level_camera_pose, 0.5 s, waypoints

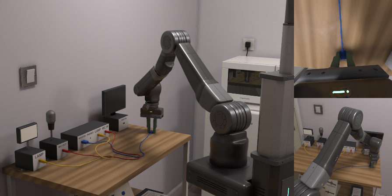R 31 653 2092, 0 100 -1, -95 0 30, 19. Base. Camera 667, 0 22 97, 100 -1 0
R508663773500600499405500530019 B500500500

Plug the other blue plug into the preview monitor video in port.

R503652774500600500400500504000
